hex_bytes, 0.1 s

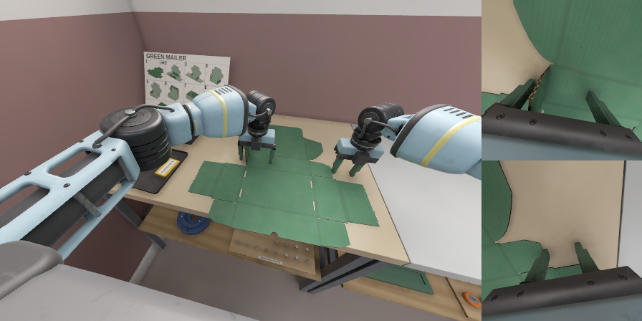R 358 422 371, 0 100 0, 98 0 -21, 49. L 57 421 434, 2 100 0, 98 -2 -19, 100. Base. Head 12 45. Camera 434, 0 71 71, 100 0 0

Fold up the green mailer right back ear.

8008007E08008008008B5800800800800800800172800800800800800
